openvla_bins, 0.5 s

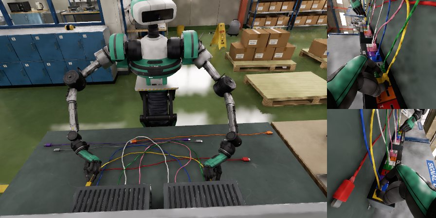R -340 330 837, -1 95 -31, 100 0 -6, 0, tips 15 35 124, 16 53 125, 7 44 64, -10 42 57, -22 42 52. L 221 334 801, 1 99 -16, 100 -1 1, 6, tips 19 -32 124, 15 -62 126, 7 -45 63, -10 -43 56, -22 -42 51. Base. Camera 795, -3 -81 -59

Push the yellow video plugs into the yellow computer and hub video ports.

129 135 122 127 126 126 0 128 128 128 128 128 128 128 128 128 128 128 128 128 128 128 128 128 128 128 128 128 0 128 128 128 128 128 128 128 128 128 128 128 128 128 128 128 128 128 128
